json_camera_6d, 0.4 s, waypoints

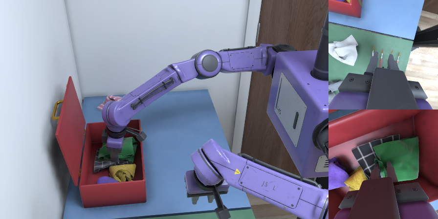R -174 163 1260, -12 72 68, 4 -68 73, 22. L 96 223 906, -2 55 83, 99 -8 7, 30. Base. Camera 890, -2 -82 -57
{"right": {"position": [-0.174, 0.163, 1.260], "rotation": [-0.992, -0.113, -0.053, 0.039, -0.684, 0.728], "gripper": 0.022}, "left": {"position": [0.096, 0.223, 0.906], "rotation": [-0.104, -0.830, 0.548, 0.994, -0.076, 0.074], "gripper": 0.030}, "base": [0.000, 0.000, 0.000]}

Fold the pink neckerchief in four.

{"right": {"position": [-0.174, 0.170, 1.246], "rotation": [-0.995, -0.090, -0.043, 0.012, -0.532, 0.847], "gripper": 0.019}, "left": {"position": [0.097, 0.223, 0.907], "rotation": [-0.104, -0.830, 0.548, 0.994, -0.076, 0.074], "gripper": 0.030}, "base": [0.000, 0.000, 0.000]}
